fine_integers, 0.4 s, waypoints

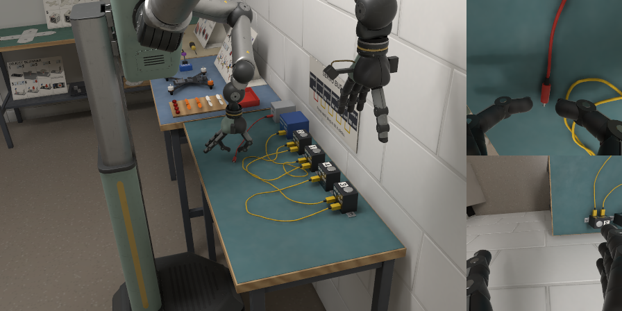R 458 -613 433, 0 0 -100, 0 100 0, 126, tips 0 -75 145, 23 74 147, 0 74 147, -23 74 147. L 295 34 36, -6 2 -100, 94 -33 -6, 24, tips 0 21 128, 23 -102 129, 0 -20 130, -23 -101 130. Base. Camera -3 -1444 888, 17 85 -50, 97 -23 -6
45764,-61319,43309,6,-31393,-24,12610,0,-7531,14509,2303,7363,14674,0,7363,14674,-2303,7363,14674,29518,3358,3614,-25227,-17874,545,2366,0,2130,12847,2303,-10224,12946,0,-2006,13025,-2303,-10130,13042,0,0,0

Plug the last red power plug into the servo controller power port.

45752,-61375,43283,2,-31396,-29,12610,0,-7529,14510,2303,7361,14675,0,7361,14675,-2303,7360,14675,29780,3905,347,-25532,-17598,615,2375,0,2139,12841,2303,-10206,12963,0,-2015,13017,-2303,-10285,12893,6,1,-3
